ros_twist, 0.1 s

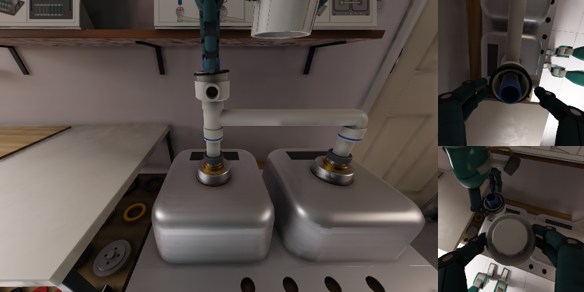R 451 -86 345, 55 20 -81, 35 -94 0, 69, tips 0 -45 145, 12 41 147, -12 42 147. L 554 17 264, 0 0 -100, -100 -5 0, 78, tips 0 48 145, 12 -47 146, -12 -47 147. Base. Head 0 30. Camera 198 0 267, 87 0 -50, 0 -100 0

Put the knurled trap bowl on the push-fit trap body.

right_twist: {linear: {x: 0.000, y: 0.000, z: 0.000}, angular: {x: 0.00, y: 0.00, z: 0.00}}
right_gripper: {position: 0.055}
right_thumb: {thumb_x: 0.000, thumb_y: 0.000, thumb_z: 0.000}
right_index: {index_x: 0.000, index_y: 0.000, index_z: 0.000}
right_middle: {middle_x: 0.000, middle_y: 0.000, middle_z: 0.000}
left_twist: {linear: {x: 0.000, y: 0.001, z: 0.028}, angular: {x: 0.00, y: 0.00, z: 0.00}}
left_gripper: {position: 0.078}
left_thumb: {thumb_x: 0.000, thumb_y: 0.000, thumb_z: 0.000}
left_index: {index_x: 0.000, index_y: 0.000, index_z: 0.000}
left_middle: {middle_x: 0.000, middle_y: 0.000, middle_z: 0.000}
cmd_vel: {linear: {x: 0.000, y: 0.000}, angular: {z: 0.00}}
head: {pan: 0.00, tilt: 0.00}
